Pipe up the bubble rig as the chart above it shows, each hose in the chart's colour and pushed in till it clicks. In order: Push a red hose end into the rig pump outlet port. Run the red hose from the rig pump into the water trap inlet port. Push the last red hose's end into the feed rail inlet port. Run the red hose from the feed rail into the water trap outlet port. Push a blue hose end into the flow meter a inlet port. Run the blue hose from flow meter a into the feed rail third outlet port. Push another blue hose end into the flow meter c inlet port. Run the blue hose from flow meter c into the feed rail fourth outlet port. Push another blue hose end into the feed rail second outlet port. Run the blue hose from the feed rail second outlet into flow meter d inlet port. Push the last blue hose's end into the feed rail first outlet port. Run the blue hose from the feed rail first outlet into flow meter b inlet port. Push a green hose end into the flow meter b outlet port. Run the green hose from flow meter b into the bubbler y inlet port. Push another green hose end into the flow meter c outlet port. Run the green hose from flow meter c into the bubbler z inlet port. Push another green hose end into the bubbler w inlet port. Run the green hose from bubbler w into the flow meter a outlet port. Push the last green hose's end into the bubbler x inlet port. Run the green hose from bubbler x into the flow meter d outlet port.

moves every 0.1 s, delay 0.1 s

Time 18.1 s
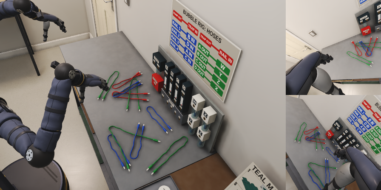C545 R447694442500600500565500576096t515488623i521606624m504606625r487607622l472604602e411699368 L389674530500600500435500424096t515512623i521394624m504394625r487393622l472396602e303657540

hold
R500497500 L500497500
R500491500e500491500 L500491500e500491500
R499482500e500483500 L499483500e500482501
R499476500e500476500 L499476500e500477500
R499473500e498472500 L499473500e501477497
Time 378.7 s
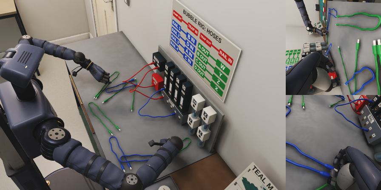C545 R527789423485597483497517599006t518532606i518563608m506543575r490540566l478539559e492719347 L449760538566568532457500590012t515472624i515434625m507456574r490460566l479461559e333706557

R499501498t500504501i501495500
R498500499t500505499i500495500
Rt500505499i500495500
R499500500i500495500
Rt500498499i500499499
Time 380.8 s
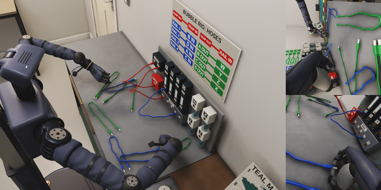C545 R527789432485599500496500600000t518534607i519556608m506543568r490541560l479540555e491722348 L449760538566568532457500590012t515472624i515434625m507456574r490460566l479461559e333706557

Rt500499500i500501500
Rt500498500i500502500
Rt500497500i500503500
Rt500496500i499507500m500500502r500500502l500500502
Rt500498500m500500504l500499502
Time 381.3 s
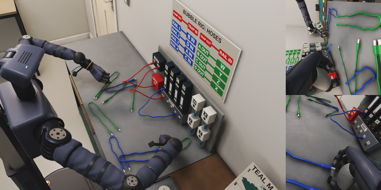C545 R527789432485599500496500600004t518532607i519558608m506543568r490541560l479540555e491722348 L449760538566568532457500590012t515472624i515434625m507456574r490460566l479461559e333706557

Rt500499500m500500505l500499503
Rr500500502l500500502
R500501500l500500502
R500502500m500500501r500500502
R500503500r499500502
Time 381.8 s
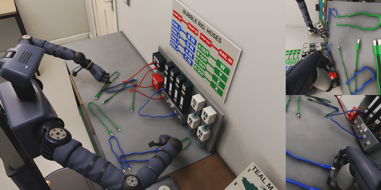C545 R527789432485599500496500600008t518530607i518564608m506543573r491541564l478539559e491722348 L449760538566568532457500590012t515472624i515434625m507456574r490460566l479461559e333706557

R500503500
R500502500
R500501500r500500501
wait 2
R498500500t500498500i499502500
R496499500t500497500
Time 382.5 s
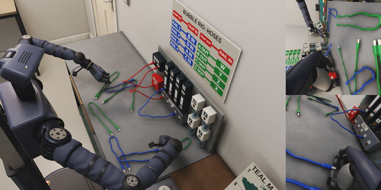C545 R527790432485599500496500600008t518530606i518564608m506543574r490540566l478539559e491722348 L449760538566568532457500590012t515472624i515434625m507456574r490460566l479461559e333706557

R495499500t500498500
R495499500
R496500500
R497501499
R498501499
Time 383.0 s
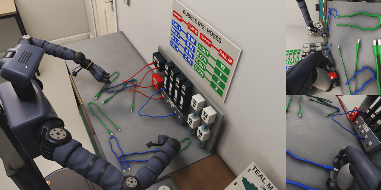C545 R525790432485599500496500600012t518528606i517566608m506543574r490540566l478539559e491722347 L449760538566568532457500590012t515472624i515434625m507456574r490460566l479461559e333706557

hold
hold
Rt500504500i501496500
Rt500505500i501495500
Ri501495500
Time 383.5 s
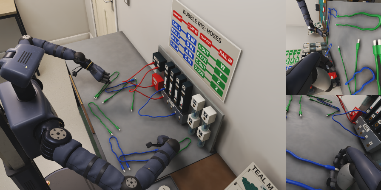C545 R524790432485599500496500600007t518531606i518562608m506543574r490540566l478539559e491722347 L449760538566568532457500590012t515472624i515434625m507456574r490460566l479461559e333706557

Ri500495500
Rt500502500i500495500
Rt500502500i500495500
Rt500499499i500499499
Rt500501498i500498498m500500499r500500499l501500499
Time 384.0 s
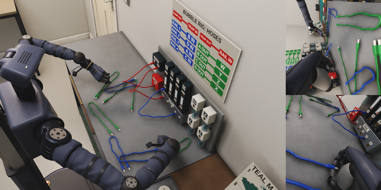C545 R524790432485599500496500600003t518533607i518557608m507543574r490540566l478539559e491722347 L449760538566568532457500590012t515472624i515434625m507456574r490460566l479461559e333706557

R500501500t501504497i501496497m500500497r500500497l501500497
hold
Rt500505499i501495498m500500497r500500497l501500497
Ri501494498m500500497r500500497
Rm500500497l501501498
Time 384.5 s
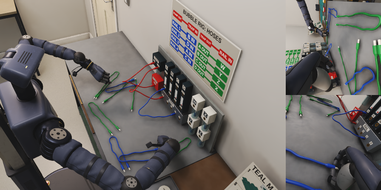C545 R524790432485599500496500600001t518534606i519557607m507543570r490540562l479539556e491722347 L449760538566568532457500590012t515472624i515434625m507456574r490460566l479461559e333706557

Rt500505498m500500497r500500497l500500498
Rm500500497l500500498
Ri501494497m500500497r500501497l500500498
R500499500
R500494500m500501498r500501498l500501499
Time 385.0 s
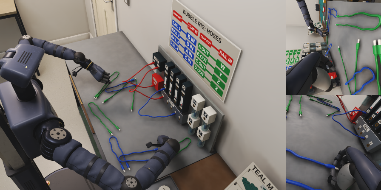C545 R524790432485599500496500600001t518534606i519556608m507543565r490541558l479540552e491722347 L449760538566568532457500590012t515472624i515434625m507456574r490460566l479461559e333706557

R500487500
R499482500
R499482500m500501499r500501499l500501499
R500489500
hold
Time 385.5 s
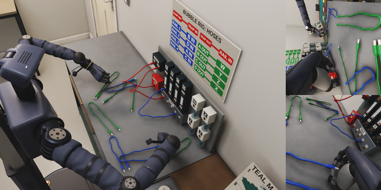C545 R524783432485599500496500600002t518534606i519556608m507545563r490542556l478541551e490720345 L449760538566568532457500590012t515472624i515434625m507456574r490460566l479461559e333706557

hold
R497499502500497501500t501507496i502493496r499501500 L503500494
R493496505500494500500t501512494i502489494m500500501l500500501e503495504 L506500487
R489494509500491500500t502515492i503486491e504497507 L510501478
R485492512500488500500m499500500e505498509 L514501470
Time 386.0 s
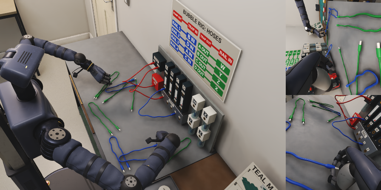C545 R522781434485599499489500599000t518535606i519555607m507545564r490543556l478541551e491719347 L451760533566568532457500590012t515472624i515434625m507456574r490460566l479461559e337705558

R481491515500485500500t502515492i503486492m500500499l501500500e506500512 L518501462
R479489516500483500500 L520501457
R480490515500484500500 L521501455
R483492512500487500500 L521501455
R488494509500491501500 L521501454
